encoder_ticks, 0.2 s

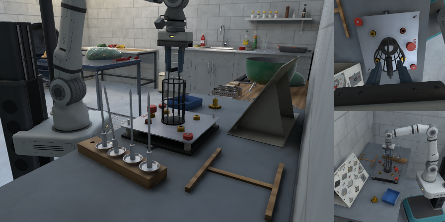R joints 13 7 97 0 76 -79, 504 -100 228, -1 0 -100, -91 40 1, 34. Torso joints 377. Base. Camera 565 -950 356, -9 94 -31, 99 10 1
2193,2132,3151,2049,2914,1149,34,377,0,0,2048

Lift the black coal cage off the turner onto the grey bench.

2194,2137,3172,2049,2887,1149,34,377,0,0,2048
